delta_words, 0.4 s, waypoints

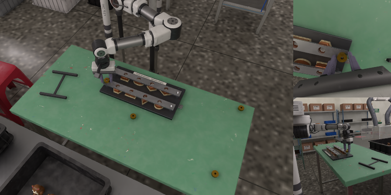R -210 959 798, 0 100 0, -100 0 -4, 36. Base. Camera 1023, 0 81 58, 100 0 0

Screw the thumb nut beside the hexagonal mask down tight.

R down 1 away 1 ccw 51 open 1 B500500500
